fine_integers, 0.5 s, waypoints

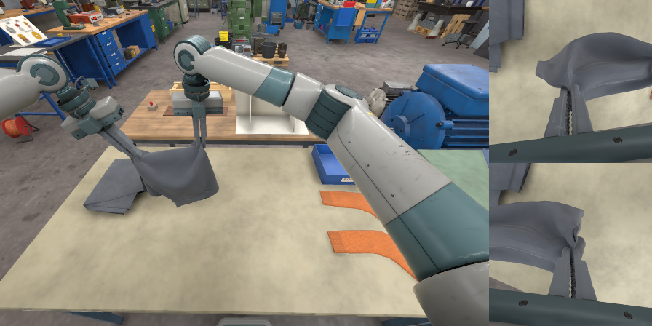R 621 142 325, 0 10 -100, 25 -96 -9, 4. L 570 333 323, 6 -34 -94, 22 -91 34, 5. Base. Head 0 45. Camera 139 3 717, 71 0 -71, 0 -100 0
62118,14213,32481,-30198,-3833,-264,402,57009,33316,32296,27720,3317,315,470,0,0,0,-9,7790

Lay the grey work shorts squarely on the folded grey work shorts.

68280,21497,32781,-30133,-8312,-799,0,57691,39245,32510,25575,6759,630,658,-2,11,2,-9,7787
